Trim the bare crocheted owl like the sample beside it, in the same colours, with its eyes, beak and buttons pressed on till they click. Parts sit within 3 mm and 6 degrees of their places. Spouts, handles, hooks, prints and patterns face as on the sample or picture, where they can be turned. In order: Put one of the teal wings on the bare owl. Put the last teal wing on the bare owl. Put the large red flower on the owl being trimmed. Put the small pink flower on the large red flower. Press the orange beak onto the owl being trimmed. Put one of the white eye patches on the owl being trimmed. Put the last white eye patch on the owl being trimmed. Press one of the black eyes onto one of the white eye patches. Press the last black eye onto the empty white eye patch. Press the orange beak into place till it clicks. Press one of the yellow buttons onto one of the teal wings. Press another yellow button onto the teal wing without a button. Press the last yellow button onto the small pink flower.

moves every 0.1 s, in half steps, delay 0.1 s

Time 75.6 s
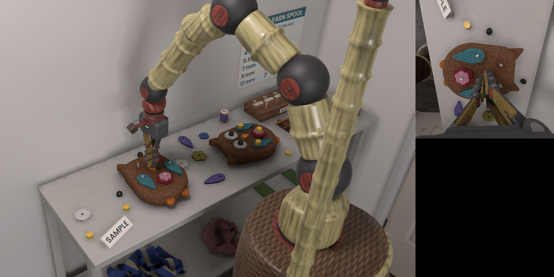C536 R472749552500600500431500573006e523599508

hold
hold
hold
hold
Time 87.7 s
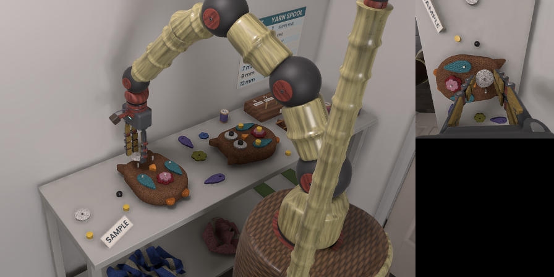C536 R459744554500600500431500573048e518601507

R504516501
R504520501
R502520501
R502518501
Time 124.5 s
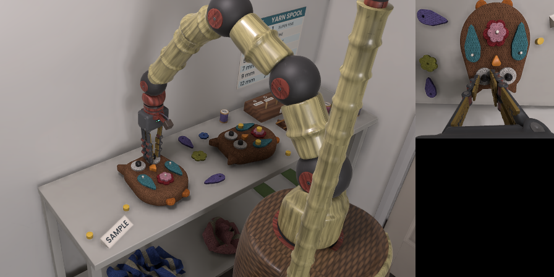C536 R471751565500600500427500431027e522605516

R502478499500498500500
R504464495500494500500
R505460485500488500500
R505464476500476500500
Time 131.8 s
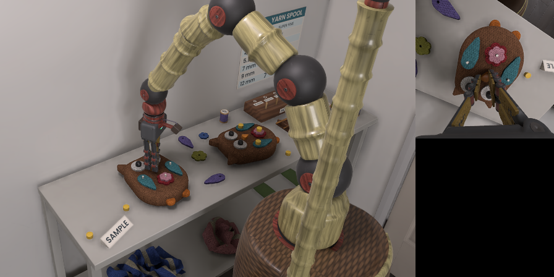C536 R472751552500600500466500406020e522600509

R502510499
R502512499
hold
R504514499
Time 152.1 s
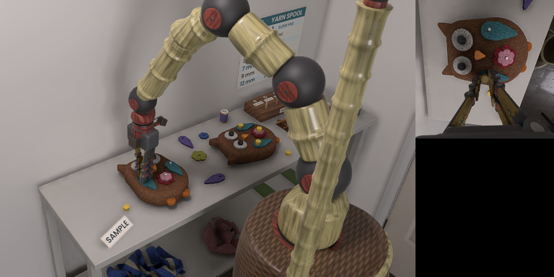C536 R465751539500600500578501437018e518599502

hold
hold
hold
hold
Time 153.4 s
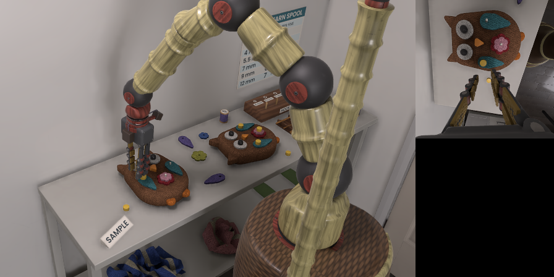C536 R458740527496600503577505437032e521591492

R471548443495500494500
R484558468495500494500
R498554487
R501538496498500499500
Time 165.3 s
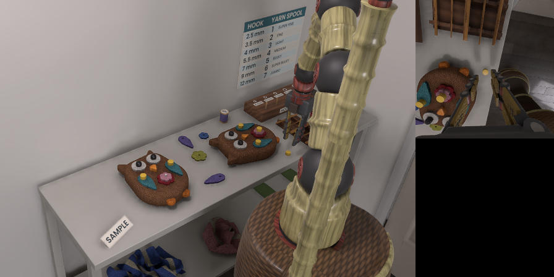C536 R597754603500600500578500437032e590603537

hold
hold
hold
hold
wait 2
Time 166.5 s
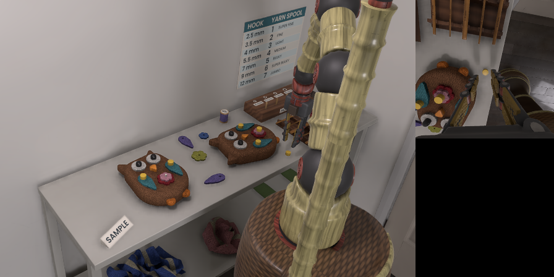C536 R596754603500600500578500437032e590604537

R500536494
R499548496
R501554496
R501544496
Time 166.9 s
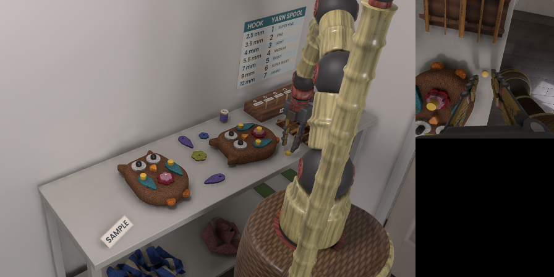C536 R596763602500600500578500437032e590610542

R501526498
R499512496
hold
hold
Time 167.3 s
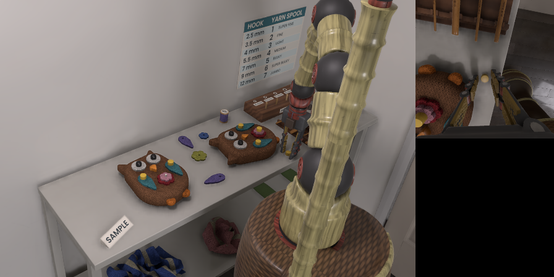C536 R596768602500600500578500437032e590612543

R501498498500500500468
R502494499
hold
R501494498
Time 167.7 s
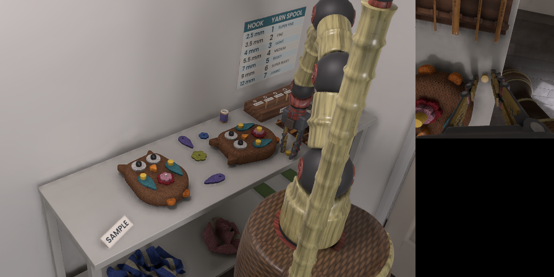C536 R596768602500600500578500437032e590612543

hold
hold
hold
R501496498
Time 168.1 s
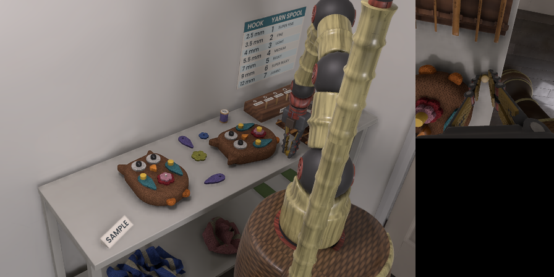C536 R596768602500600500578500437019e590612543

hold
hold
R501486498
R501474498
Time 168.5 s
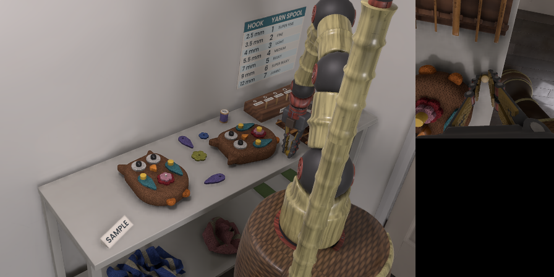C536 R596767602500600500578500437018e590612543

R499452498
R497434495
R488412492
R473400484502500501500
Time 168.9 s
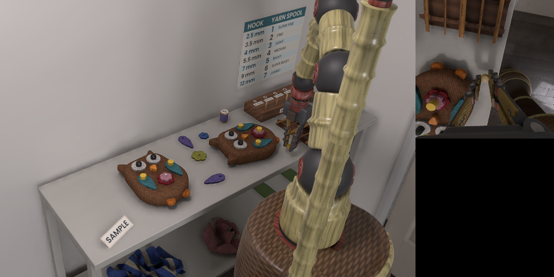C536 R596758602500600501578500437018e590607539

R452400473513502500500
R434412462523504500500
R418434453530504503500
R409454448536506506500
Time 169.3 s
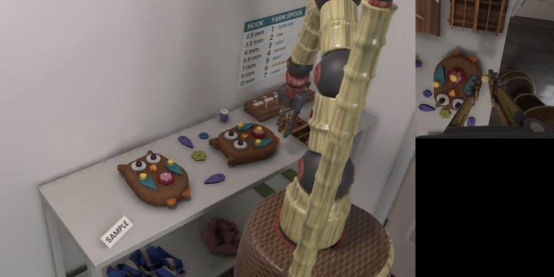C536 R583738595500599515576510436018e582588519

R401474446537506509500
R397486445532506511500
R396494442521504513500
R396496442510506515500
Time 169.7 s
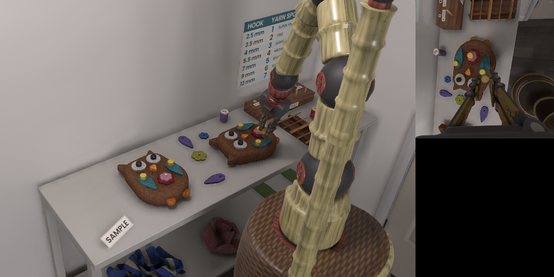C536 R563735584495593537573529437018e574582505

R394496442502506515500
R390498441498506514500
R388496440494504515500
R386498440494504515500
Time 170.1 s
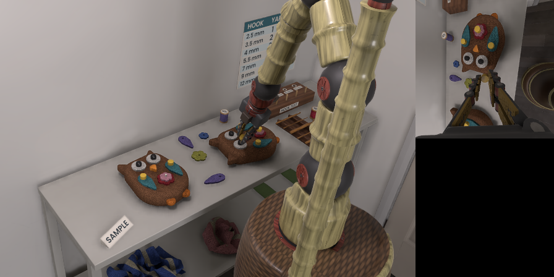C536 R542735573488592537567535434018e567580499

R386494440494504515500
R389496436492504514500
R389494438486504511500
R388494440481504507500e446498499
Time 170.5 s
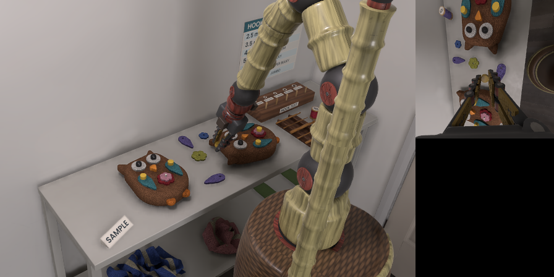C536 R521735561481592533561537430018e559579495

R388496440473506498500
R390496441469506491500
R395500438467504484500
R400504442468504482500
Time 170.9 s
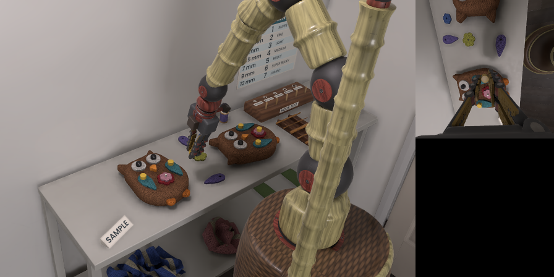C536 R499735549488598516560520422018e547580495

R413510447472504481500
R425512457479502486500
R447516468486502490500
R466516480
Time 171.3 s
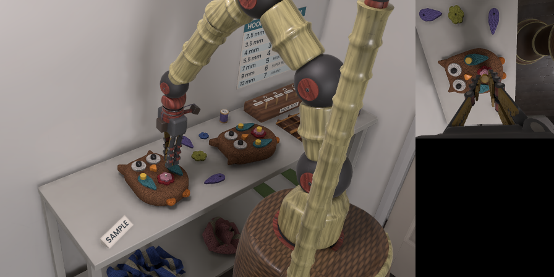C536 R483737540499600502559502419018e534586497

R486514490496500499500
R497506497
hold
hold
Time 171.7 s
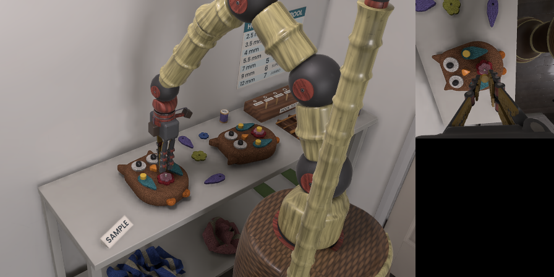C536 R481740538500600500559500419018e531588498

hold
R502498501
hold
R504500501
R505500504
hold
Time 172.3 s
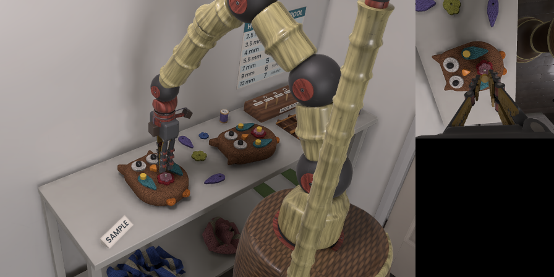C536 R482740539500600500559500419018e531588498

hold
R502496499
hold
R504498501
R506504502
R509512505
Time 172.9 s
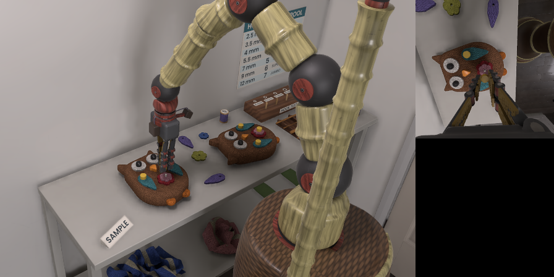C536 R482740539500600500559500419018e531588499

R513522506
R512526508
R509522505
R504518501
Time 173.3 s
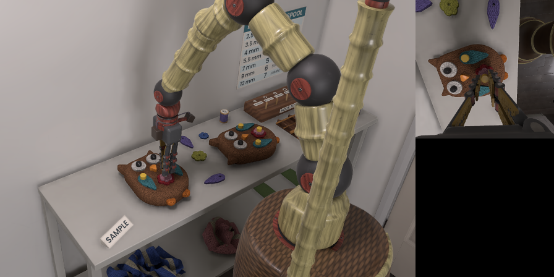C536 R484745540500600500559500419018e530590501

R502516499
R502514499
R502508499
R504510501
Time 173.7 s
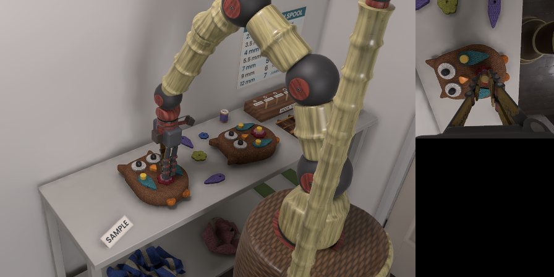C536 R483748540500600500559500419018e528592502

R504508501
hold
hold
R504500501
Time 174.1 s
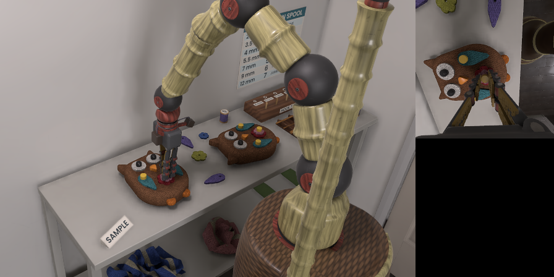C536 R484749540500600500559500419018e528593503

R504504501
R504508501
R504510501
R504512501
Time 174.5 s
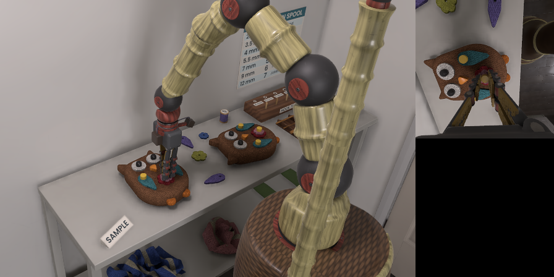C536 R484749540500600500559500419018e528593503

hold
hold
R504506501
R502500501
R502496501
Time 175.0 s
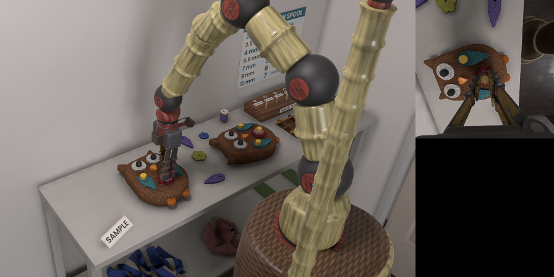C536 R483749540500600500559500419018e528593503

R502492501
R504490501
hold
hold
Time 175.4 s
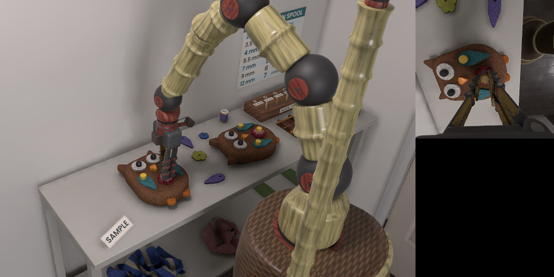C536 R484749541500600500559500419018e528593503

R502492499
hold
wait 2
R502496499500500500510
R502500499500502500509
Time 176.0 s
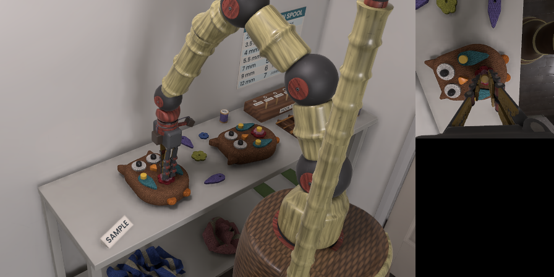C536 R484749540500600500559500419018e528593503

hold
R500498500
hold
hold
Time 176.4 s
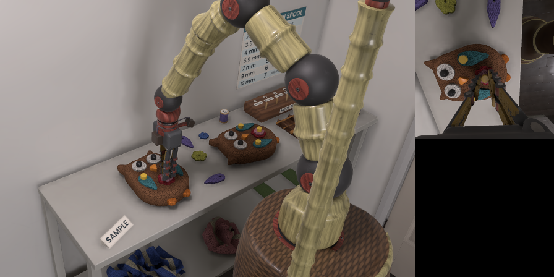C536 R483749540500600500558500419026e528593503

hold
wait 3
R502488501
R502478501
R498466506500504500500
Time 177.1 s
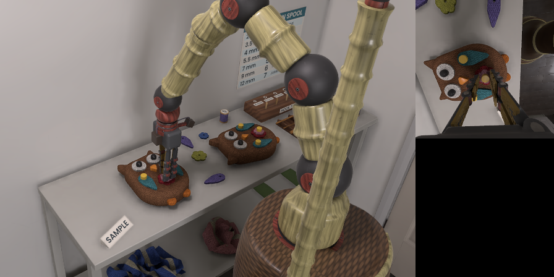C536 R483748541500600500558500419027e529592502

R493464510500510500500
R487470515500520500500
R487482517499530502500
R487490517499538502500
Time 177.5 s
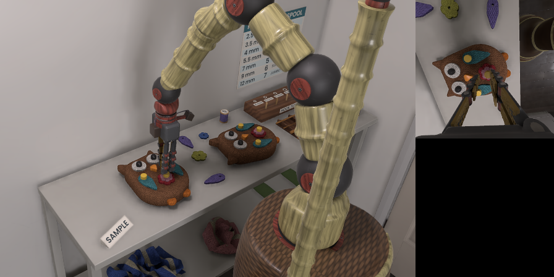C536 R482743542500600500552500415027e530590501

R489494516500540500500
R490496514500538500500
R490496514502538501500
R490496514502538501500
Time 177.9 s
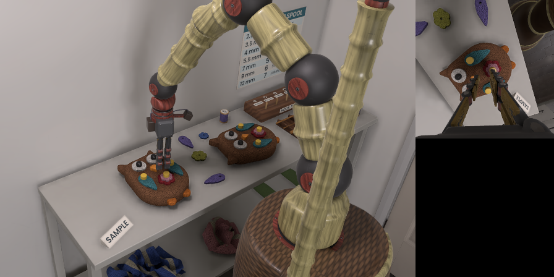C536 R479742546500600500525500403027e529591503

R490498512500540500500
R490500512500540500500
R489500516500538500500
R490500514500536500500
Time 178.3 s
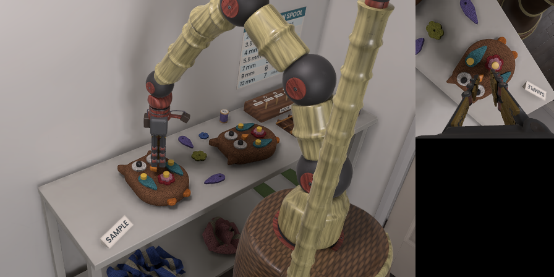C536 R476742549500600501497501400027e527593504

R490502514500536500500
R490506512500534500500
R493508510499528502500
R496510507499520502500
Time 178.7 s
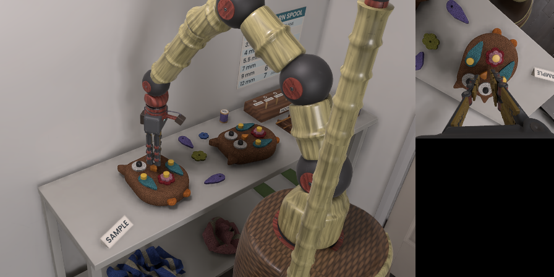C536 R474744551500600500473500404027e525595506

R498510506500514500500
R499508502
R500504500
hold
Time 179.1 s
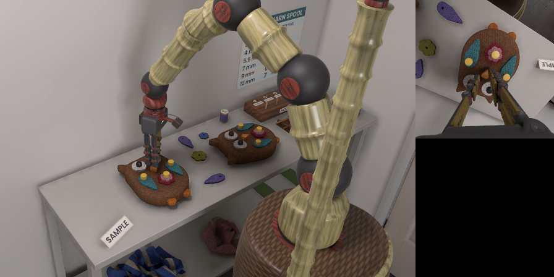C536 R473746552500600500465500406027e524597507

hold
hold
hold
R502502499500498500500
R502508499500496500500
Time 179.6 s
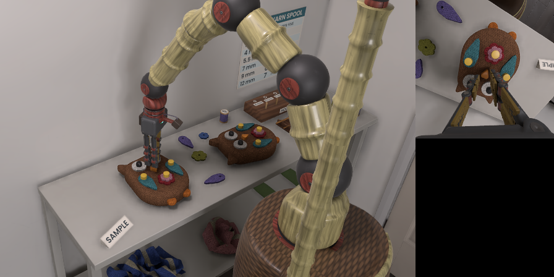C536 R473746552500600500465500406027e524597507

R502516499
R502520501
R502518499
R502512501
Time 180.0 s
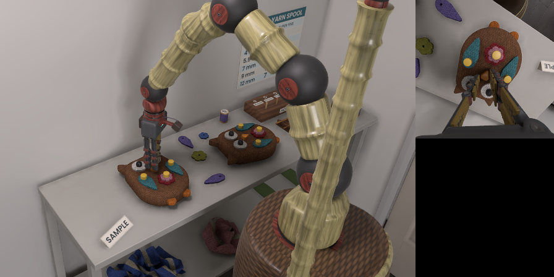C536 R473750552501600500467500406027e522600509

hold
hold
R502496499
hold
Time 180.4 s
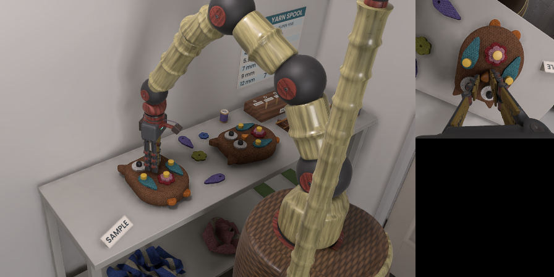C536 R473751552500600500467500406027e522600509

hold
hold
R502496501500500500473
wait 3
R502498499
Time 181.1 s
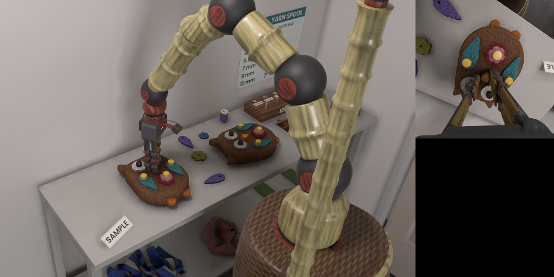C536 R473751552500600500467500406025e522600509

hold
hold
hold
hold
